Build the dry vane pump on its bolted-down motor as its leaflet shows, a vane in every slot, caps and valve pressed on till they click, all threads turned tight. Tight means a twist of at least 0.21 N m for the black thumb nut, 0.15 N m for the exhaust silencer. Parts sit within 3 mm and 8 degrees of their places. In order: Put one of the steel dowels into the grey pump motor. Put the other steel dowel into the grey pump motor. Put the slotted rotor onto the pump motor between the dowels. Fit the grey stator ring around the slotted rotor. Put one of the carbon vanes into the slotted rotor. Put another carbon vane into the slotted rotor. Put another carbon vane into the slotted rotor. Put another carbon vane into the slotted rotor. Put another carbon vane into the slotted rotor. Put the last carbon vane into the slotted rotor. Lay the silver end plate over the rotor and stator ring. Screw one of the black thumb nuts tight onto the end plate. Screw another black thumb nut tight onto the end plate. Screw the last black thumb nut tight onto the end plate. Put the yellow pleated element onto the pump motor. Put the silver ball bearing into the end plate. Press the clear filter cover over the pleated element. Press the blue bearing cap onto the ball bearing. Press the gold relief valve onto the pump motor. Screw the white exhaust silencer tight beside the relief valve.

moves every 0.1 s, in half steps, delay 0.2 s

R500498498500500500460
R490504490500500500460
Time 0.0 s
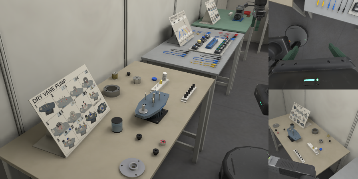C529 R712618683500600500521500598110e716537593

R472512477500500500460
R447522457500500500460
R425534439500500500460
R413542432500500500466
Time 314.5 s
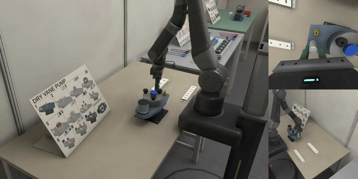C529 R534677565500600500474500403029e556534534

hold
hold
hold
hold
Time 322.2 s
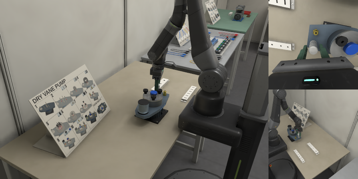C529 R534677565500600500489500401042e556534534

R500500500500388500500
R500498500500388500500
R499498498500386500500
R501500497499386498500
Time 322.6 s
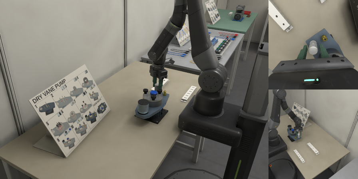C529 R534677565500600501568500427042e556534534

R502500499499388498500
R500498500498388501500
R500498500498388501500
R502500499500388500500
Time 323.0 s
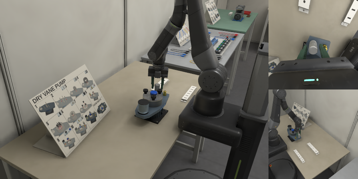C529 R534677565500600500600500506042e556534534

R502500499500388500500
R502498499500388500500
R502498499500388500500
R502500499500388500500
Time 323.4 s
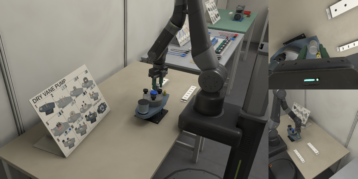C529 R534677565500600500561500580042e556534534

R502500499500394500476
R500500500502434499500
R500498500502476499500
R501498497500494500500
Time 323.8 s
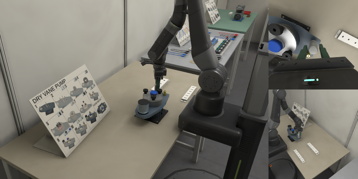C529 R534677565500600500496500600042e556534534

hold
hold
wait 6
R501498497500546500500
R501498497500590500500
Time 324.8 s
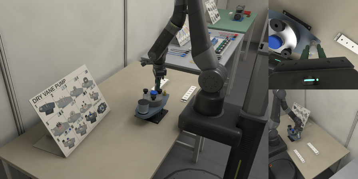C529 R534677565500600500491500600028e556534534

R501498497500604500500
R502498499500606500500
R502498499500606500500
R502498499500598500500
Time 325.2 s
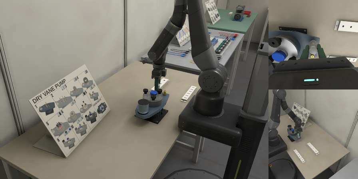C529 R534677565500600500544500590028e556534534

R502498499500560500500
R502498499500522500500
hold
hold
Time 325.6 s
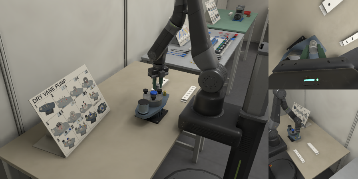C529 R534677565500600500590500544028e556534534

R502498499500518500500
R502498499500536500500
R502498499500544500500
R502498499502544499500
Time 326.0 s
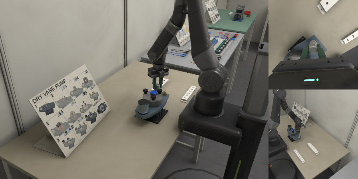C529 R534677565500600500593500537028e556534534

R502498499502544499500
R502500499500498500500
hold
hold
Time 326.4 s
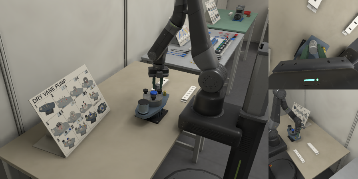C529 R534677565500600500600500507029e556534534

hold
hold
R502500499500514500500
R502500499500530500500
R502500499500538500500
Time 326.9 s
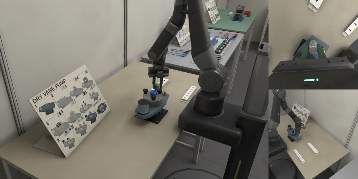C529 R534677565500600500599500513029e556534534

R502500499500540500500
R503500501500542500500
R503500501500542500500
R502500499500542500500
